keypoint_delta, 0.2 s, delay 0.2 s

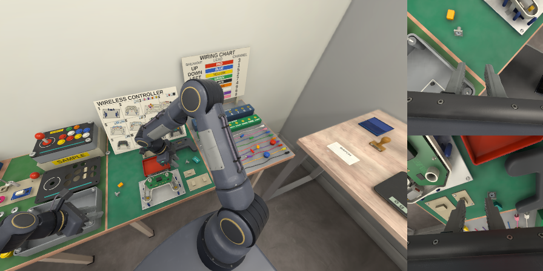R -135 654 405, 40 92 4, -9 0 100, 30. L -412 634 170, 25 87 43, 87 0 -50, 30. Base. Camera 1527, 0 75 66, 100 0 0

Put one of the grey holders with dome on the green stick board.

R514536543534476487547476487 L500500500 B500500500
